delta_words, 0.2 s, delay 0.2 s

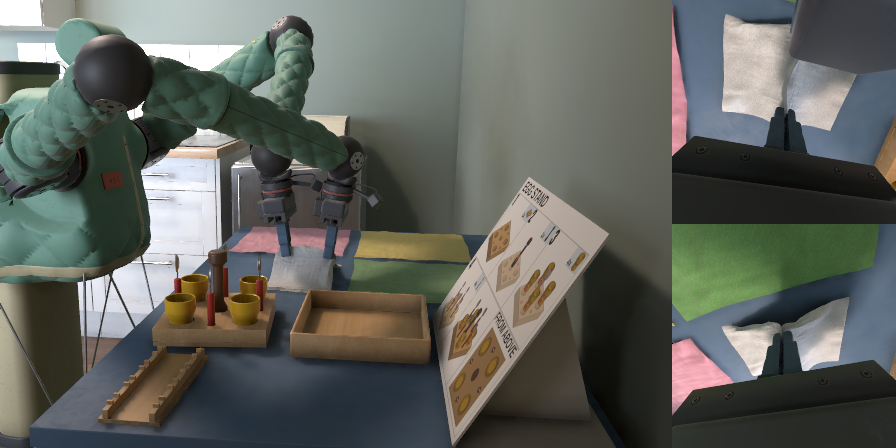R -9 360 1331, -13 99 2, -14 0 -99, 2. L -102 360 1345, 14 99 -2, -14 0 -99, 3. Base. Camera 419, 0 22 98, 100 -2 0

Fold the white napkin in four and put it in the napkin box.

R right 6 up 49 near 2 tipleft 1 close 2 L right 5 up 49 near 1 tipaway 0 close 3 B500500500
